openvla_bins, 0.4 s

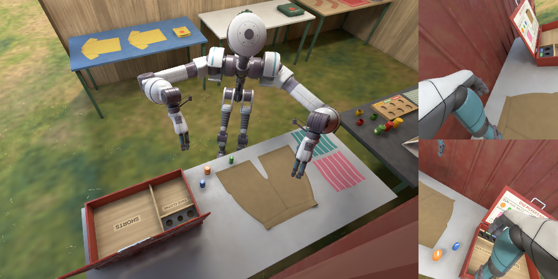R -145 -3 1220, -1 62 79, 28 76 -59, 99, tips 21 0 154, 30 118 155, 6 121 154. L 452 131 1130, 0 62 79, 33 -74 58, 99, tips 22 0 154, 30 -118 155, 6 -121 154. Base. Camera 1369, 0 -62 -78

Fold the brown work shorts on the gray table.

164 137 139 129 95 86 177 128 131 128 128 125 128 128 124 128 114 161 126 128 140 144 178 128 126 128 128 132 128 128 132 128 128 128 128
